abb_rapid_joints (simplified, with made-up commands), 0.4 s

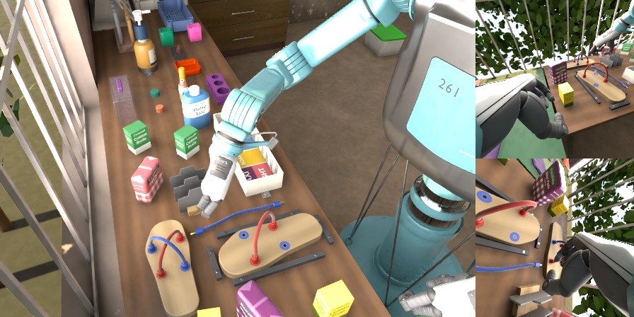R joints 47 30 -39 91 31 -71 -13, 599 -226 94, 15 -34 -93, 76 64 -11, 12, tips 17 27 106, 18 64 106, 6 43 73. L joints 36 65 -51 127 49 -39 60, 424 159 135, -10 -54 -84, -98 18 0, 18, tips 17 -24 106, 17 -69 108, 7 -44 74. Torso joints 254. Base. Camera 824 225 707, -40 -60 -69, -83 56 0
T_ROB_R: MoveAbsJ [47.2,30.2,-38.9,91.1,31.2,-70.5,-12.7], v10, fine, tool0;
T_ROB_R: g_MoveTo 11.6;
T_ROB_R: Set_thumb [16.9,26.9,105.7];
T_ROB_R: Set_index [17.8,63.8,106.2];
T_ROB_R: Set_middle [6.4,43.4,73.3];
T_ROB_L: MoveAbsJ [35.7,65.2,-51.4,127.2,49.1,-39.2,60.3], v10, fine, tool0;
T_ROB_L: g_MoveTo 17.7;
T_ROB_L: Set_thumb [17.0,-23.8,106.5];
T_ROB_L: Set_index [17.3,-69.4,107.9];
T_ROB_L: Set_middle [6.6,-43.7,73.8];
Set_torso [254.2];
Set_base [0.0,0.0,0.0];

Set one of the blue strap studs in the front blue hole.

T_ROB_R: MoveAbsJ [46.3,34.2,-41.2,90.4,37.9,-58.2,-29.8], v40, fine, tool0;
T_ROB_R: g_MoveTo 11.3;
T_ROB_R: Set_thumb [17.2,28.0,106.2];
T_ROB_R: Set_index [16.9,66.1,107.5];
T_ROB_R: Set_middle [6.4,43.9,74.9];
T_ROB_L: g_MoveTo 17.9;
T_ROB_L: Set_thumb [17.5,-23.4,106.7];
T_ROB_L: Set_middle [6.6,-43.7,74.0];
